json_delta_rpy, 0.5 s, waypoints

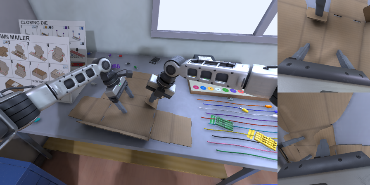R 536 -40 38, 14 31 -94, -21 -92 -33, 0. L 527 73 18, -11 -46 -88, -97 23 0, 90. Base. Head 2 43. Camera 121 4 465, 73 3 -68, 4 -100 0

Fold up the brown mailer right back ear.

{"right": {"position": {"x": 2.0, "y": 8.4, "z": -18.4}, "rotation": {"roll": -1.5, "pitch": 0.4, "yaw": 0.0}}, "left": {"position": {"x": -3.0, "y": 0.0, "z": -9.0}, "rotation": {"roll": 0.3, "pitch": 0.1, "yaw": -0.3}}, "base": {"forward": -0.1, "left": 0.0, "turn_left": 0.0}}
